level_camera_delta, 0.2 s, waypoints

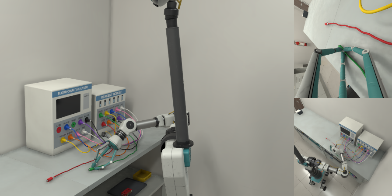R -232 747 1525, -55 61 -57, 43 79 44, 6, tips 0 -10 199, 8 4 199, -8 4 199. Base. Camera 1660, 1 23 97, 100 -6 0

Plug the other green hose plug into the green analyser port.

R500488499500500500494t500507497i491496497m508496497 B500500500
